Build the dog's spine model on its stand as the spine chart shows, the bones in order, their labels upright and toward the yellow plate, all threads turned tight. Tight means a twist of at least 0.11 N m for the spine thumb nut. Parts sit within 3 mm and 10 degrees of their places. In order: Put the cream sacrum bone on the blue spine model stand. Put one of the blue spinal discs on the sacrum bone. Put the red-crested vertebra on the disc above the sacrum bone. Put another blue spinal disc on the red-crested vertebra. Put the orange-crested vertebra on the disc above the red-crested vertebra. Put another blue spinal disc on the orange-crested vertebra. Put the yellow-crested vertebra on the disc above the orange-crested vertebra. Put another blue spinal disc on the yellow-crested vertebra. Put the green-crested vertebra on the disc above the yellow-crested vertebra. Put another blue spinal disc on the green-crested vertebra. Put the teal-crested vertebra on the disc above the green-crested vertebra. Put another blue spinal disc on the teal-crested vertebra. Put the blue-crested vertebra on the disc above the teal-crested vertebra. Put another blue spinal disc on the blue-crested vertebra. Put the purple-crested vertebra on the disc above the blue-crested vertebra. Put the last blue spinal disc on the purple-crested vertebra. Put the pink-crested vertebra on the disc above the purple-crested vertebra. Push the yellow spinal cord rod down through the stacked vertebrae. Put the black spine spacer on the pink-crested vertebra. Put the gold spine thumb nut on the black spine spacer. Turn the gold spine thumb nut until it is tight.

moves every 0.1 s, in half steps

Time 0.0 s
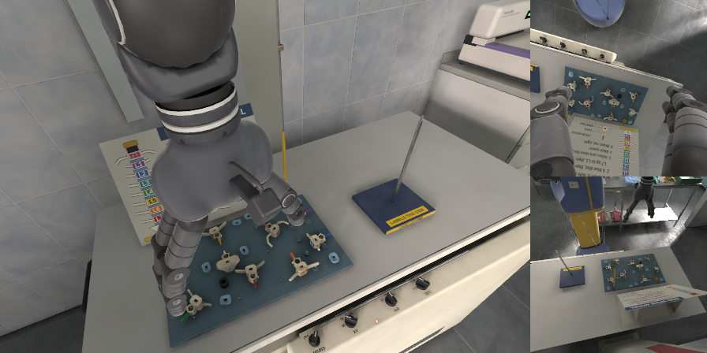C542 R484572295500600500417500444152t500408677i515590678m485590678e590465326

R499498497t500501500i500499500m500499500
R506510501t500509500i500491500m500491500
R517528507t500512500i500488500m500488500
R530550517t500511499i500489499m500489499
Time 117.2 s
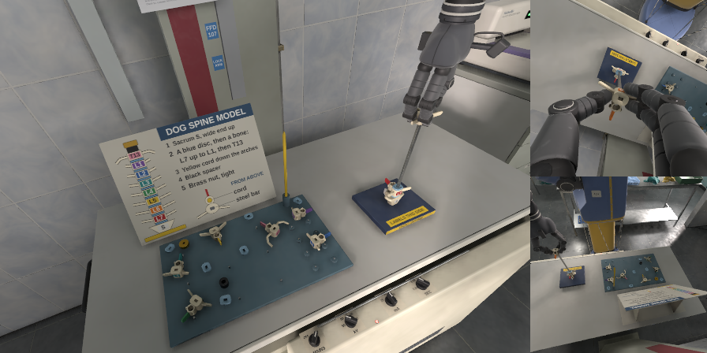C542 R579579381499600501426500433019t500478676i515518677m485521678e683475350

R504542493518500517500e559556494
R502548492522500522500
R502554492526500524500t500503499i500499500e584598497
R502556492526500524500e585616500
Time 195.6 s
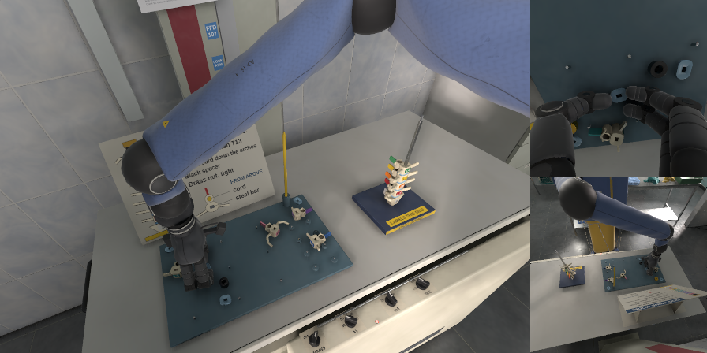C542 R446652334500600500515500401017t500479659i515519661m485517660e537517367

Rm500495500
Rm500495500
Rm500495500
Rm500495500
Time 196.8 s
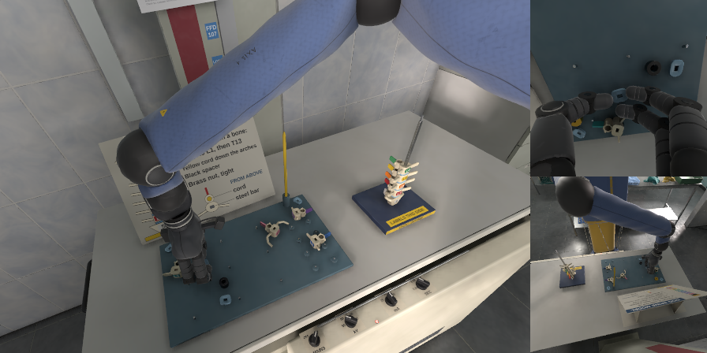C542 R446647334500600500515500401010t500480659i515519661m485506658e539514367

R499468497
R499472497
R499484497
hold
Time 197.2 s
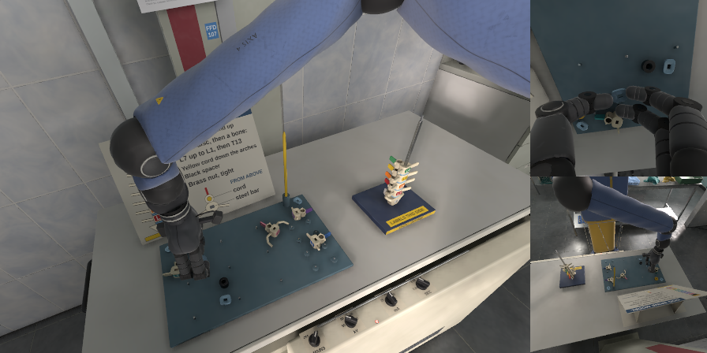C542 R446642334500600500515500401010t500480659i515519661m485506658e539510366

hold
hold
hold
R506480501
R516460504500498500500
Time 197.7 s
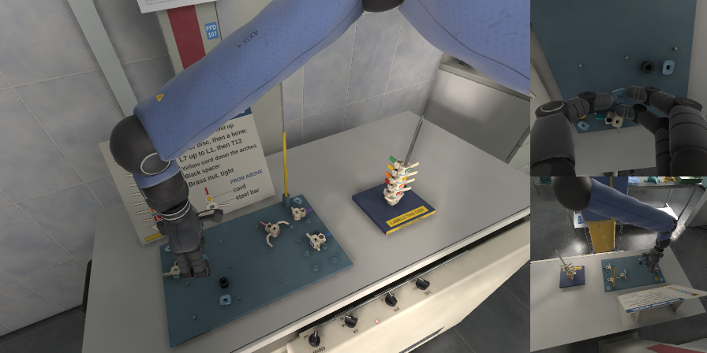C542 R446641334500600500515500401010t500480659i515519661m485506658e540509366

R535446511500496500500
R555446517500492500500
R568444525500490500500e572454523
R576446527500488500500e579454522
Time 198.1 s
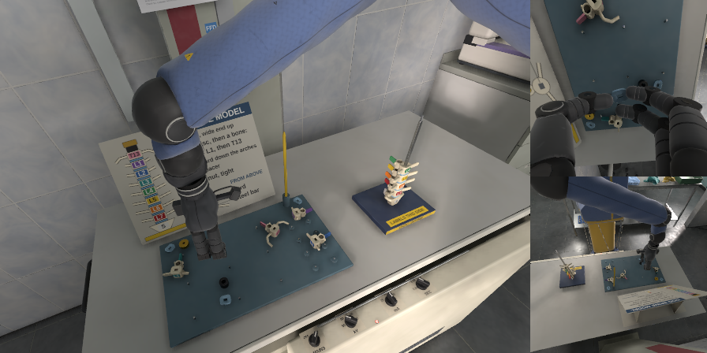C542 R459629339500600501521501402010t500480659i515519661m485506658e552500370

R581446528498486499500e584456522
R581446528498486499500
R581444528499486497500
R580446525499484497500
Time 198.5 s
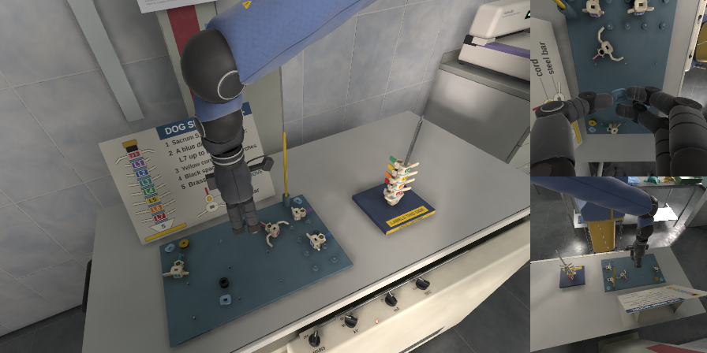C542 R476618345499600500532500405010t500480659i515519661m485506658e572491374

R577444526499484497500e587460506
R579444527499482497500e590460503
R580442525501482498500e592462500
R580442525501480498500e593464498
